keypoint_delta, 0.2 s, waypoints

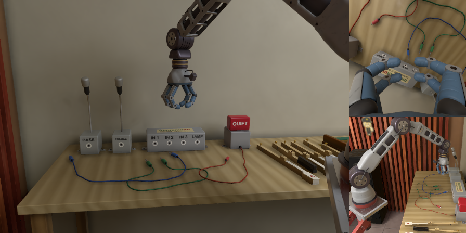R 19 191 1003, 0 100 0, -81 0 -59, 25, tips 18 -21 130, 18 20 131, -18 20 131, -18 -20 131. Base. Camera 396, 0 22 98, 100 0 0

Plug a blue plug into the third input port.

R498513501505500503497500498t500500500i500500500m500500500r500500500 B500500500
